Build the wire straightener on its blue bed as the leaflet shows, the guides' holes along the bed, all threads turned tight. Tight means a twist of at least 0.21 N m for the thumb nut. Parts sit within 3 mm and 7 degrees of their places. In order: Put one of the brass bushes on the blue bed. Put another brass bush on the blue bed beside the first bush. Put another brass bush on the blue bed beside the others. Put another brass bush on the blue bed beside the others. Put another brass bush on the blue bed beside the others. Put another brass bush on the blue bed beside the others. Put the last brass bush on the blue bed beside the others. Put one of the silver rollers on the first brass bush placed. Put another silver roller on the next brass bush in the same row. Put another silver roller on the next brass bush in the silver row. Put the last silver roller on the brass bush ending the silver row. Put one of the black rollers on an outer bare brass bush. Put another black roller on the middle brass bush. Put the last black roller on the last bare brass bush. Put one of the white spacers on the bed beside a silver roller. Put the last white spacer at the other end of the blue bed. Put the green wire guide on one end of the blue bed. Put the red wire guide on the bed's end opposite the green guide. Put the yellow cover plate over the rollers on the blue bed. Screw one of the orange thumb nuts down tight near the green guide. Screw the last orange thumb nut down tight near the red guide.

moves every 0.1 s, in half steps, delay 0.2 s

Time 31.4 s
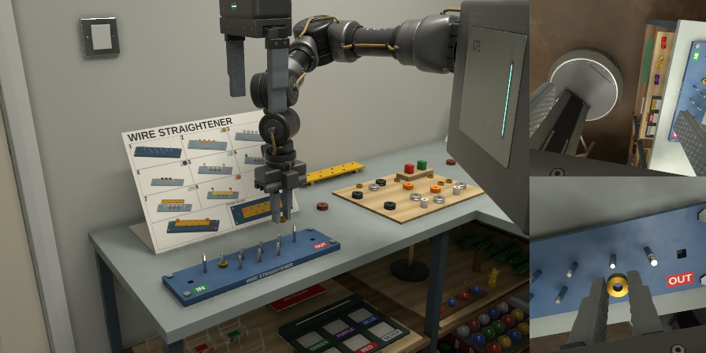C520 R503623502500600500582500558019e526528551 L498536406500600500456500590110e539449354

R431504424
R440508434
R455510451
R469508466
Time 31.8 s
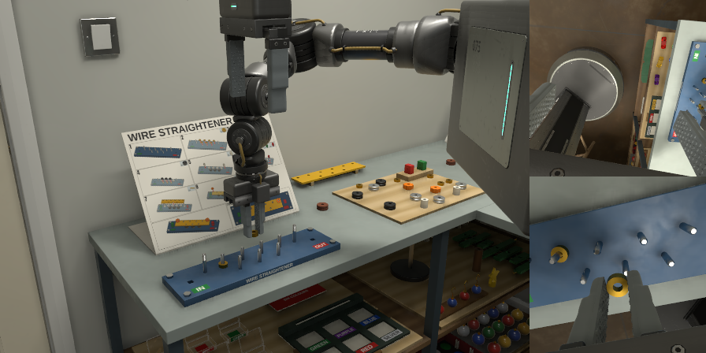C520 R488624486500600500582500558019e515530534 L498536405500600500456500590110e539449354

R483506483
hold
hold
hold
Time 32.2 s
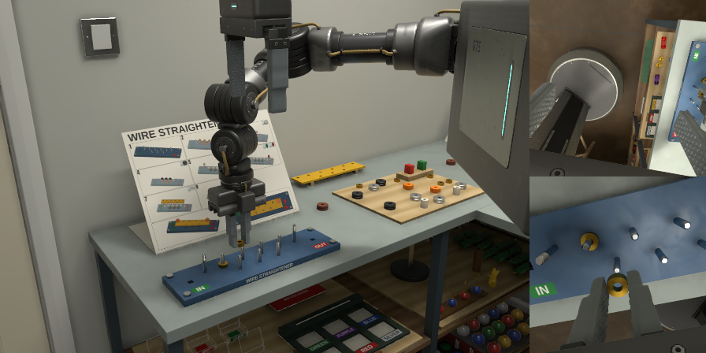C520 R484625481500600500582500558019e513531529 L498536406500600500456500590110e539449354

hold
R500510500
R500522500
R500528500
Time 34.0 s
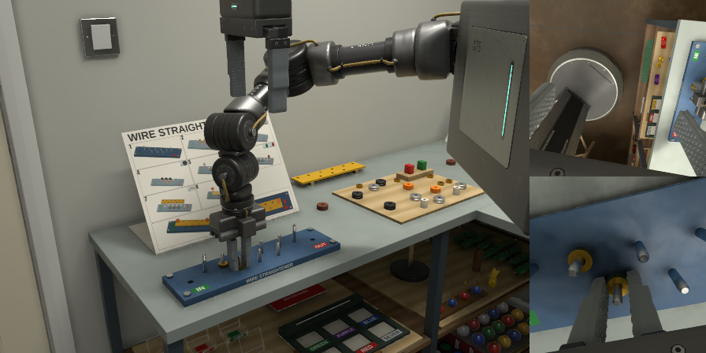C520 R484639482500600500582500558019e513540527 L498536406500600500456500590110e539449354

hold
hold
R500492500
R500476500e497478500
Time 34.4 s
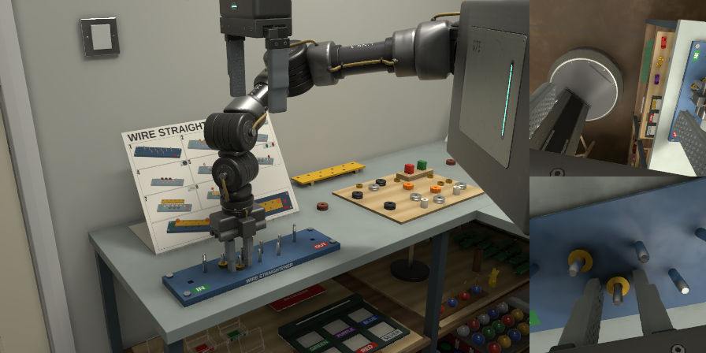C520 R484639482500600500582500558026e513540527 L498536406500600500456500590110e539449354

R500454500
R501432498
R509430511
R521448531
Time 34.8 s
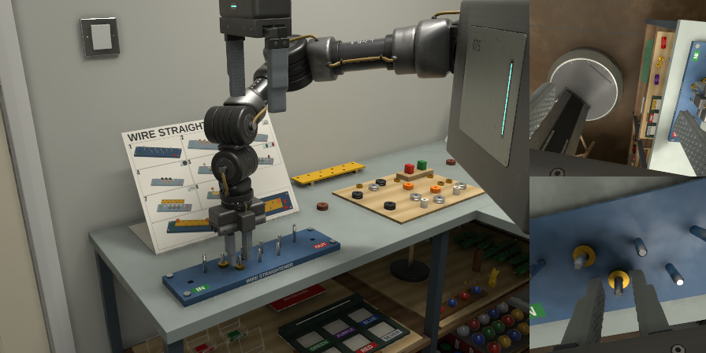C520 R484632482500600500582500558026e513534528 L498536406500600500456500590110e539449354

R539472559501502498508
R554486579
R563496593
R567500598e565492594
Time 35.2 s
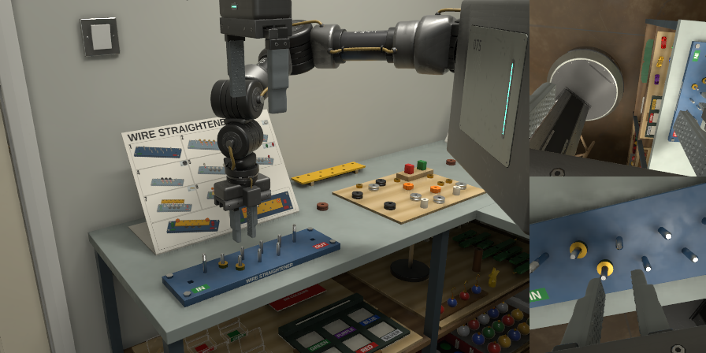C520 R489623489500600500582500557034e518529540 L498536405500600501456500590110e539449354

R567500598e569490592
R565500597
R566500595
R565500597
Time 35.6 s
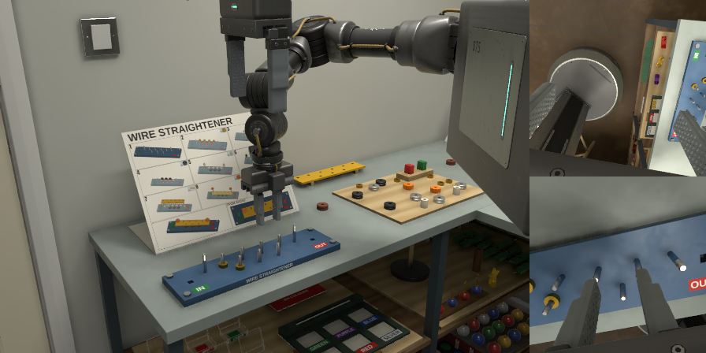C520 R503623509500600500582500557034e533528558 L498536406500600500456500590110e539449354

R565500597
R567500598
R565500597
R565500597e610496553
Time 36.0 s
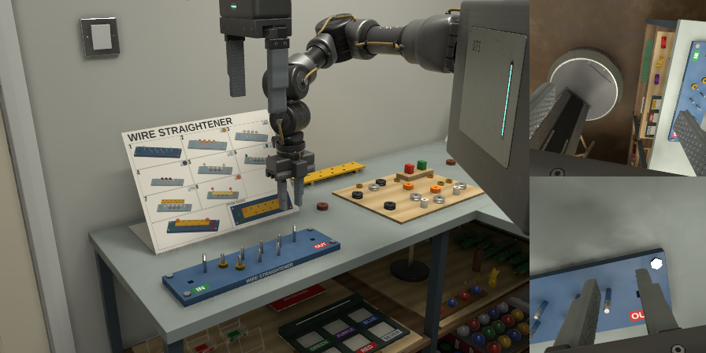C520 R516623529500600500582500557034e553528574 L498536406500600501456500590110e539449354

R567500598
R565500597
R565500597
R566500595
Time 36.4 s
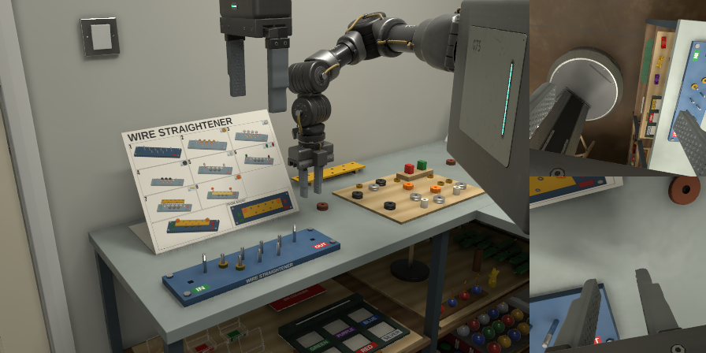C520 R529623549500600500582500557034e576528583 L498536406500600501456500590110e539449354

R566500595
R565500597
R565498597500500500500
R565498597
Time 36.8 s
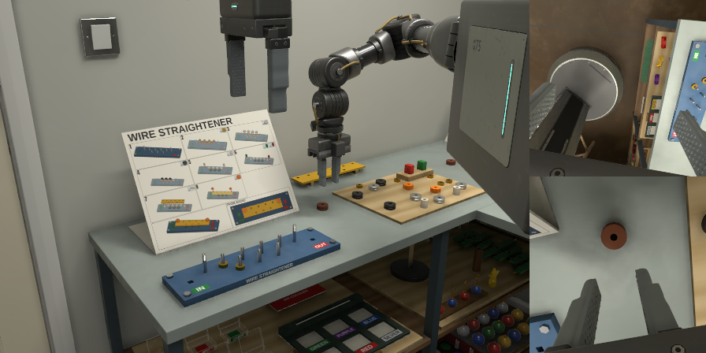C520 R543623568500600500582500557034e598530586 L498536406500600501456500590110e539449354

R565500597e575514492
R563502595e563510493
R560510587e546500495
R552518575
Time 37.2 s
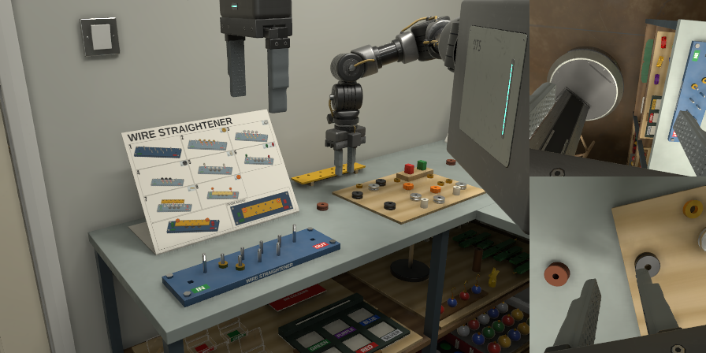C520 R556623588500600499582500557034e614532585 L498536406500600501456500590110e539449354

R539524559
R528524542
R518518525
R508510512
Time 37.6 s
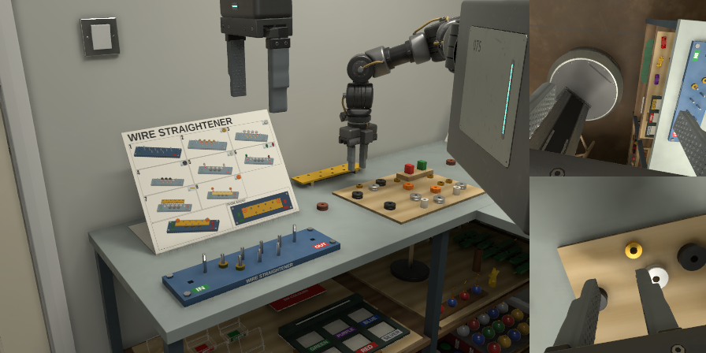C520 R566626602500600499582500557034e618531584 L498536406500600500456500590110e539449354

hold
hold
hold
hold
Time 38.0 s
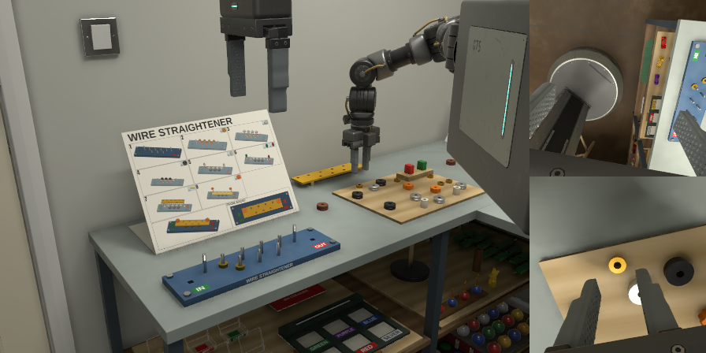C520 R568628605500600500582500557034e618531584 L498536406500600500456500590110e539449354

R498510499
R500522497
R501538498
R501548498
R500544500
